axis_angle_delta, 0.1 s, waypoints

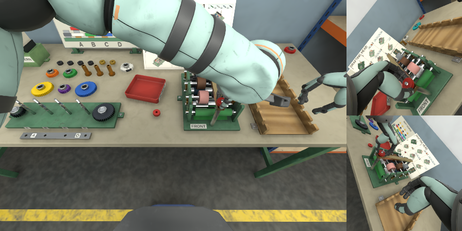R 412 -343 192, 0 0 -100, 91 42 0, 21, tips 13 22 104, 18 56 105, 3 56 105. L 461 -145 149, 0 0 -100, -99 16 0, 21, tips 13 -21 104, 17 -56 105, 4 -54 105. Base. Head 0 42. Camera 195 -3 463, 57 0 -82, 0 -100 0

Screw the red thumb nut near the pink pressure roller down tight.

right position: 0.0 0.1 0.0; rotation: -0.27 -0.39 -0.88 0.3; gripper: 2.1; thumb: 0.0 0.0 0.0; index: 0.0 0.0 0.0; middle: 0.0 0.0 0.0
left position: 0.0 0.0 0.0; rotation: 0.00 0.00 -1.00 31.4; gripper: 0.7; thumb: 0.2 -2.0 -0.6; index: -0.1 1.3 -0.4; middle: 0.0 0.6 -0.2
base: 0.0 0.0 0.0
head: -0.6 -1.0
